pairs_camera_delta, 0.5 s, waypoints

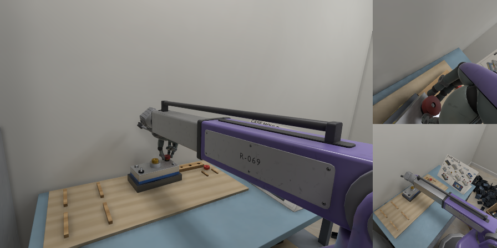R -91 150 970, -4 97 23, 66 -15 74, 27, tips 14 26 121, 24 67 123, 6 69 123, -8 29 66, -17 31 56. Base. Camera 473, 4 -97 -23

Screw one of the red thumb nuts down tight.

position x=+0 y=+0 z=+0 rotation rx=+1.2 ry=-39.7 rz=-9.2 grip=+8 thumb thumb_x=+0 thumb_y=-4 thumb_z=+0 index index_x=+0 index_y=+4 index_z=+0 middle middle_x=+0 middle_y=+5 middle_z=+0 ring ring_x=+0 ring_y=+0 ring_z=+4 little little_x=+0 little_y=+0 little_z=+2 | base forward=+0 left=+0 turn_left=+0.0
